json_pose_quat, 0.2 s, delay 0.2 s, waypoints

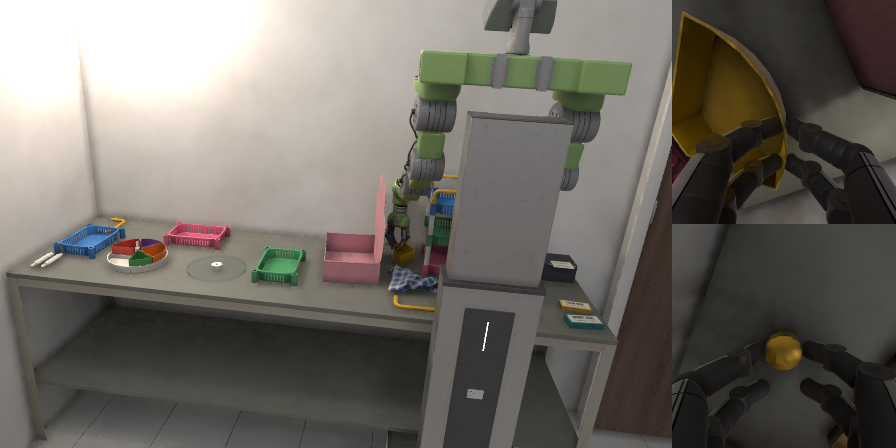R 537 -145 788, 0 0 -100, -88 -48 0, 28, tips 18 -22 147, 18 22 147, -18 22 146, -18 -21 146. L 543 252 804, 0 0 -100, 43 90 0, 0, tips 18 7 147, 18 -8 147, -18 -8 147, -18 7 148. Base. Camera -1475 322 1635, 93 9 -35, 11 -99 5
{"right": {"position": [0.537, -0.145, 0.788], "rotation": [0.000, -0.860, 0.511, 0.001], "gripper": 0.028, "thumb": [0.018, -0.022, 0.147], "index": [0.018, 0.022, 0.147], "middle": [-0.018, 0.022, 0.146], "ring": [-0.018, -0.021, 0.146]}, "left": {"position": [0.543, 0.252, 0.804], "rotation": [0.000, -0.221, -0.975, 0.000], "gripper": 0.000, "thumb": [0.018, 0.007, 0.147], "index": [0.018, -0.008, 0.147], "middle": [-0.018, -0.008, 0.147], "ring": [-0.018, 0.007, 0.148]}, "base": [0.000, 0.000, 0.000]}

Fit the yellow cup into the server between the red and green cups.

{"right": {"position": [0.537, -0.144, 0.789], "rotation": [0.001, -0.859, 0.512, 0.000], "gripper": 0.010, "thumb": [0.018, -0.004, 0.140], "index": [0.018, -0.004, 0.136], "middle": [-0.018, -0.001, 0.137], "ring": [-0.018, 0.002, 0.136]}, "left": {"position": [0.544, 0.252, 0.804], "thumb": [0.018, -0.022, 0.128], "index": [0.018, 0.032, 0.117], "middle": [-0.018, 0.030, 0.118], "ring": [-0.018, -0.033, 0.117]}}
